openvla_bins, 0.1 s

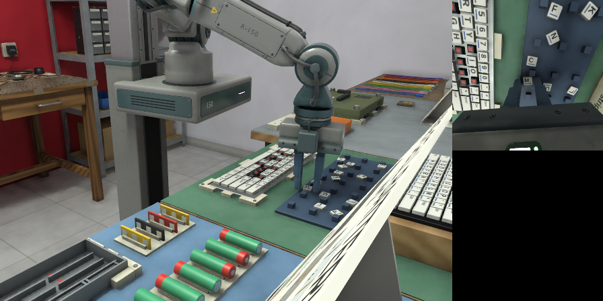R 155 63 730, -1 94 34, 93 13 -35, 24. Base. Camera 324, 1 -94 -33

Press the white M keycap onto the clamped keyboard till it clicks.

128 128 128 128 128 128 49 128 128 128
